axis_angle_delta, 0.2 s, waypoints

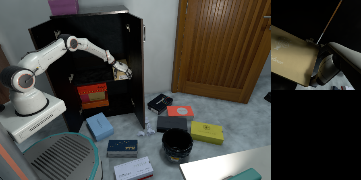R 887 -13 532, 12 16 -98, 61 -79 -5, 103, tips 21 2 177, 27 124 179, 6 130 178, -17 131 172, -39 133 153. Base. Camera -240 -872 1315, 70 45 -56, 51 -86 -5

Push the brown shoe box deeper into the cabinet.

position: 1.7 1.0 0.3; rotation: 0.20 -0.26 0.94 0.8; gripper: 10.6; thumb: 0.1 0.1 0.0; index: 0.3 0.6 0.0; middle: 0.0 0.0 0.0; ring: 0.0 0.0 0.0; little: 0.0 0.0 0.0
base: 0.0 0.0 0.0
